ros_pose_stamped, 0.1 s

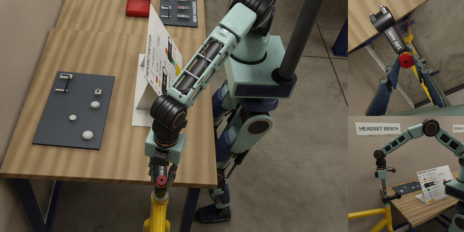R 354 509 188, 0 1 -100, -95 32 0, 34. Base. Camera 427 1128 1167, -9 -65 -75, -100 5 8
pose: {position: {x: 0.3540, y: 0.5093, z: 0.1883}, orientation: {x: -0.584, y: 0.812, z: 0.004, w: 0.002}}
gripper: {position: 0.0338}
base: {forward: 0.0000, left: 0.0000, turn_left: 0.000}

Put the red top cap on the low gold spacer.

pose: {position: {x: 0.3540, y: 0.5081, z: 0.1864}, orientation: {x: -0.584, y: 0.812, z: 0.003, w: 0.001}}
gripper: {position: 0.0000}
